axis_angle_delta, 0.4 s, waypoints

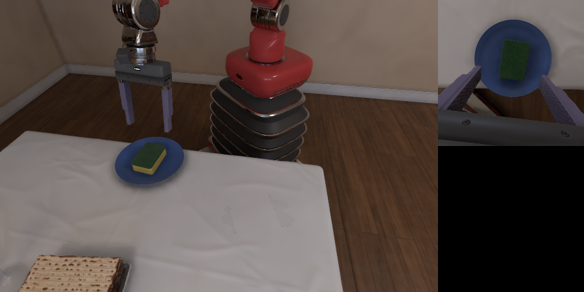R 257 -649 134, 11 -15 -98, -79 -61 0, 103. Camera 822 -805 550, -61 42 -67, 57 82 -1

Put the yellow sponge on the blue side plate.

done
